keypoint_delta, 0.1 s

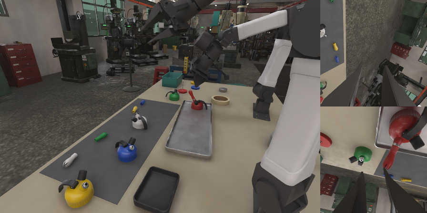R 187 245 797, -52 81 26, -2 30 -95, 33. L -35 13 503, -72 56 40, -51 -83 23, 36. Camera 363, 0 43 90, 100 -1 0

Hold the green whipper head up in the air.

R486500537511506503491495502 L500500500
